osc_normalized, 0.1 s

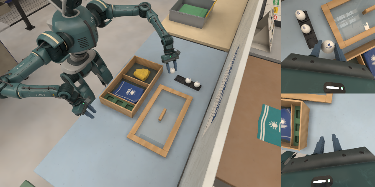R 395 -373 172, 38 15 -91, 35 -94 0, 26. L 642 188 132, 41 -26 -88, -61 -79 -5, 41. Base. Camera 881 -674 1009, -30 52 -80, 87 48 -2

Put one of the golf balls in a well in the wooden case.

[0.000, 0.000, 0.000, 0.000, 0.000, 0.000, 0.53, -0.068, -0.092, -0.004, 0.059, 0.063, -0.065, 0.44, 0.000, 0.000, 0.000]
